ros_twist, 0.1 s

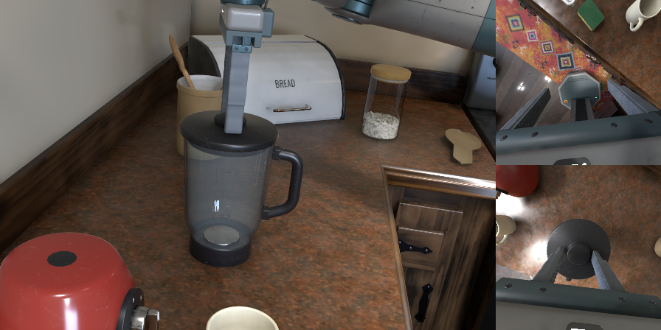R 476 -578 232, 0 0 -100, -50 -87 0, 62. L 440 -46 280, 0 0 -100, 0 -100 0, 128. Camera 949 68 510, -57 -72 -40, -80 59 9

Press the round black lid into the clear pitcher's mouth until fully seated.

right_twist: {linear: {x: -0.005, y: -0.006, z: 0.005}, angular: {x: 0.00, y: 0.00, z: 0.00}}
right_gripper: {position: 0.076}
left_twist: {linear: {x: 0.000, y: 0.000, z: 0.000}, angular: {x: 0.00, y: 0.00, z: 0.00}}
left_gripper: {position: 0.128}
